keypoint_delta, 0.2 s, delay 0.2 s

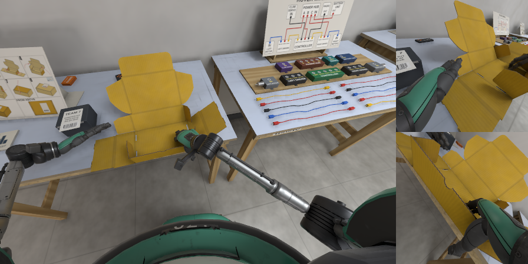R -53 550 309, -8 99 11, -63 -14 77, 96, tips 15 -8 123, 21 106 124, 4 109 125, -12 107 122, -28 104 102. L -392 534 307, 73 68 0, -13 13 -98, 28, tips 55 -104 74, 27 -143 97, 4 -150 106, -18 -145 97, -40 -123 85. Base. Head -5 50. Camera 1338, 0 81 59, 100 -1 0

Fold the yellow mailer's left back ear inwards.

R498512505508494488507507489t501500500m500494502l500500500 L518502515520472489518479481i500500500m500497496l500500501 B500500500
